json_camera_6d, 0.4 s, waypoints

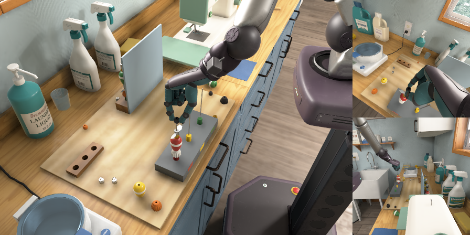R 1 -2 758, -14 89 43, -93 -27 27, 3, tips 15 33 124, 16 58 126, 6 44 66, -10 42 59, -22 41 54. Base. Camera 1608, 0 -72 -70
{"arm": {"position": [0.001, -0.002, 0.758], "rotation": [-0.354, 0.362, -0.862, -0.925, -0.269, 0.267], "gripper": 0.003, "thumb": [0.015, 0.033, 0.124], "index": [0.016, 0.058, 0.126], "middle": [0.006, 0.044, 0.066], "ring": [-0.010, 0.042, 0.059], "little": [-0.022, 0.041, 0.054]}, "base": [0.000, 0.000, 0.000]}

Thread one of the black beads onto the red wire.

{"arm": {"position": [0.001, 0.011, 0.770], "rotation": [-0.353, 0.363, -0.863, -0.926, -0.267, 0.266], "gripper": 0.000, "thumb": [0.016, 0.040, 0.122], "index": [0.017, 0.052, 0.124], "middle": [0.006, 0.044, 0.066], "ring": [-0.011, 0.042, 0.059], "little": [-0.020, 0.039, 0.055]}, "base": [0.000, 0.000, 0.000]}
